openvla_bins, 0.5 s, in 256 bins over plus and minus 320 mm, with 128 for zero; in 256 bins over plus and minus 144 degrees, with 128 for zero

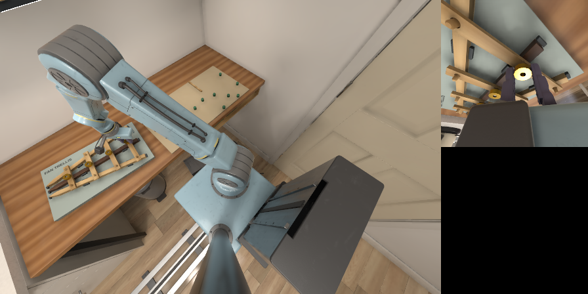R -456 -29 693, 0 44 90, 100 1 0, 25. Base. Camera 1546, 0 -44 -90

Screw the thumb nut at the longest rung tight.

131 124 130 127 153 179 1 128 128 128
